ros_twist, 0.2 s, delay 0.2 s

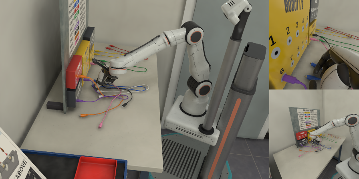R 606 269 16, 43 15 -89, 32 -95 -1, 8, tips 24 46 155, 25 88 157, 9 62 105, -14 57 94, -30 55 84. Base. Camera -102 1474 918, 30 -78 -55, -90 -42 11

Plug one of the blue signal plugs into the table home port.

twist: {linear: {x: 0.006, y: 0.007, z: -0.026}, angular: {x: 0.00, y: 0.02, z: 0.01}}
gripper: {position: 0.007}
thumb: {thumb_x: 0.000, thumb_y: 0.000, thumb_z: 0.000}
index: {index_x: 0.000, index_y: 0.000, index_z: 0.000}
middle: {middle_x: 0.000, middle_y: 0.000, middle_z: 0.000}
ring: {ring_x: 0.000, ring_y: 0.000, ring_z: 0.000}
little: {little_x: 0.000, little_y: 0.000, little_z: 0.000}
cmd_vel: {linear: {x: 0.000, y: 0.000}, angular: {z: 0.00}}
